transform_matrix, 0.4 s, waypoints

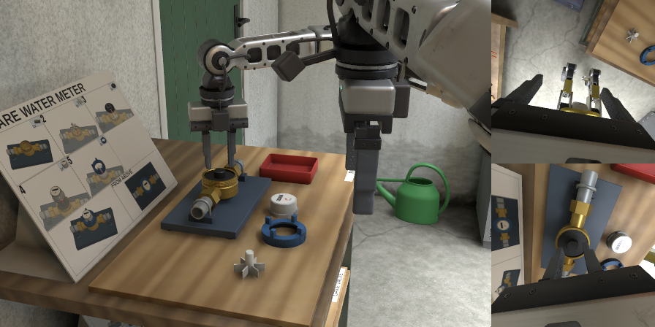R 540 -310 113, 0 0 -100, -96 -27 0, 35. L 313 136 272, 0 0 -100, 0 -100 0, 110. Base. Camera 377 730 526, 10 -92 -37, -99 -10 -1
right matrix: 0.272 -0.962 -0.004 0.540 -0.962 -0.272 0.000 -0.310 -0.001 0.004 -1.000 0.113; gripper: 0.035
left matrix: 1.000 -0.001 0.001 0.313 -0.001 -1.000 0.000 0.136 0.001 0.000 -1.000 0.272; gripper: 0.110
base: 0.000 0.000 0.000

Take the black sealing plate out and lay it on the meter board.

right matrix: 0.279 -0.960 0.002 0.541 -0.960 -0.279 -0.003 -0.310 0.003 -0.001 -1.000 0.095
left matrix: 1.000 -0.001 0.000 0.313 -0.001 -1.000 0.000 0.136 0.000 0.000 -1.000 0.272
base: -0.001 0.000 0.000
